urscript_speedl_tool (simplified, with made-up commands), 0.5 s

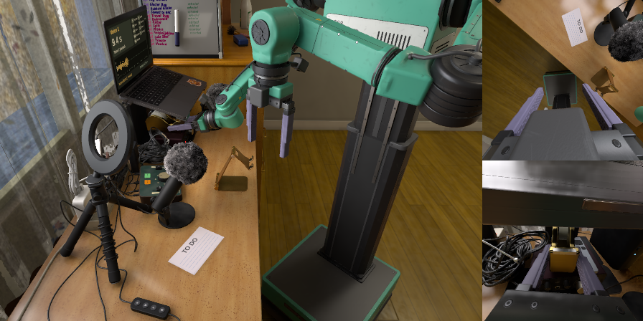R -243 536 1022, -92 28 26, 27 0 96, 47. L 55 346 575, 0 100 0, -70 0 71, 80. Camera 609, 0 56 83, 100 0 0

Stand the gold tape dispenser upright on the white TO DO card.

right: speedl(in_tool([0.012, -0.006, -0.060, -0.05, 0.05, 0.01]), a=5)
right: rq_move(138)
left: speedl(in_tool([0.000, 0.001, 0.000, 0.00, 0.00, 0.00]), a=5)
left: rq_move(0)
